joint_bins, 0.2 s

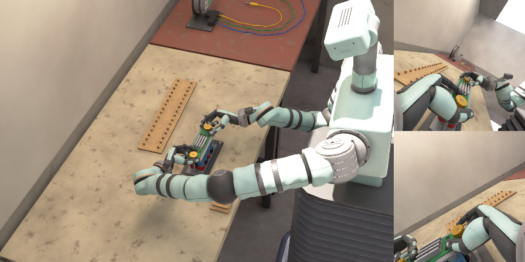R joints 14 2 -30 115 -8 -53 119, 506 5 96, 56 78 -26, 81 -58 1, 20, tips 13 16 104, 13 60 105, 5 38 58. L joints 77 41 -92 44 -33 106 111, 507 128 98, -81 -52 -26, -54 84 0, 22, tips 14 -14 104, 13 -61 105, 6 -37 55. Torso joints 247. Base. Camera 72 1237 1422, 25 -65 -71, -95 -31 -5

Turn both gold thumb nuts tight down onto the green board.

128 128 128 128 128 128 128 74 128 128 128 128 126 128 128 128 131 128 128 128 128 128 128 128 75 128 123 128 128 132 128 128 128 129 128 128 128 128
